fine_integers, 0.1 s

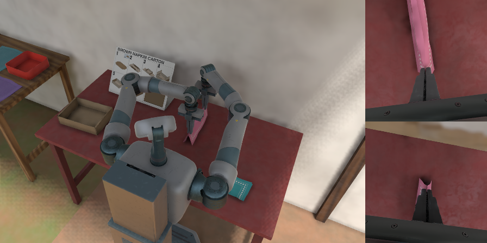R 718 65 885, 0 0 -100, 3 -100 0, 2. L 497 58 885, 0 -1 -100, 4 -100 1, 2. Base. Camera -619 -412 2158, 64 30 -70, 44 -90 2
71836,6500,88520,31399,416,-65,186,49724,5791,88485,31324,580,-62,195,0,0,0

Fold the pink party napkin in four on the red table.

71752,8998,90003,31414,416,-29,0,49618,8229,89931,31352,582,-82,0,-19,0,0
